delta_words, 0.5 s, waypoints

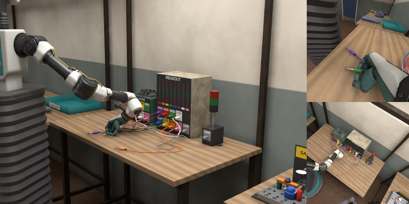R -244 589 1854, -35 89 -29, -64 0 77, 8, tips 17 31 106, 18 63 108, 6 43 74, -10 40 66, -21 39 60. Base. Camera 1435, 0 21 98, 100 0 0

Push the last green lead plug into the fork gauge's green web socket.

R tipaway 0 close 8t501508497i502491496m500500498r500501497l500500498 B500499500
